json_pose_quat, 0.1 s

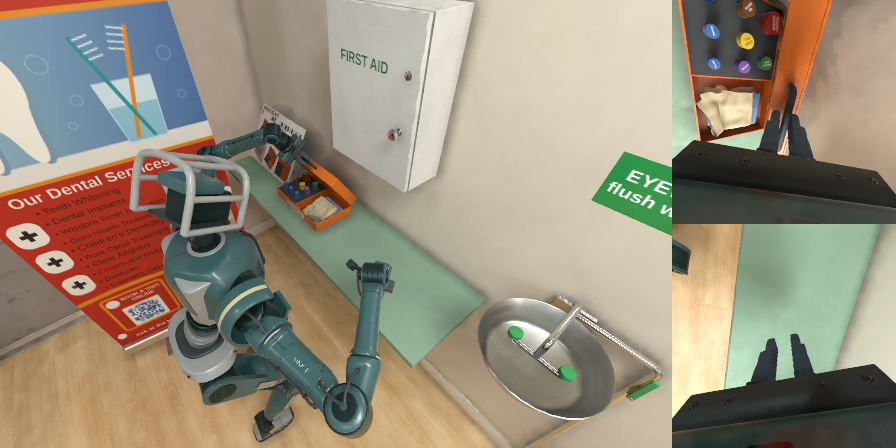R 417 -294 123, 41 24 -88, 77 43 47, 20. L 534 314 241, 60 0 -80, 80 1 60, 13. Base. Camera -4 -684 935, 41 60 -69, 81 -59 -4
{"right": {"position": [0.417, -0.294, 0.123], "rotation": [0.119, 0.487, 0.838, 0.213], "gripper": 0.020}, "left": {"position": [0.534, 0.314, 0.241], "rotation": [0.225, 0.668, 0.672, 0.225], "gripper": 0.013}, "base": [0.000, 0.000, 0.000]}

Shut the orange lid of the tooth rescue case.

{"right": {"position": [0.417, -0.294, 0.122]}, "left": {"position": [0.519, 0.315, 0.231], "rotation": [0.229, 0.667, 0.671, 0.228]}, "base": [0.000, 0.000, 0.001]}
